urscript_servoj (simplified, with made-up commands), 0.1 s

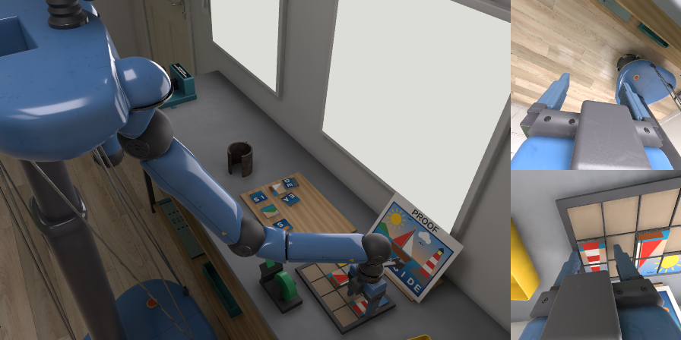R joints 40 29 67 0 -96 144, 483 -554 34, 0 0 -100, 7 100 0, 64. L joints 75 0 100 0 -100 -60, 173 561 -4, 0 1 -100, 26 -97 -1, 94. Torso joints 697. Base. Camera -151 -965 1092, 43 63 -64, 83 -56 1
right: servoj([0.6969, 0.5022, 1.1755, -0.0023, -1.6786, 2.5189])
right: rq_move(80)
left: servoj([1.3092, 0.0013, 1.7518, -0.0004, -1.7471, -1.0495])
left: rq_move(0)
set_torso([0.697])
set_base([0.000, 0.000, 0.0000])

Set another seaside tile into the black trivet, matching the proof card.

right: servoj([0.6562, 0.4674, 1.2654, -0.0025, -1.7339, 2.4460])
left: servoj([1.3094, 0.0019, 1.7507, -0.0003, -1.7469, -1.0496])
set_base([0.000, 0.000, -0.0002])
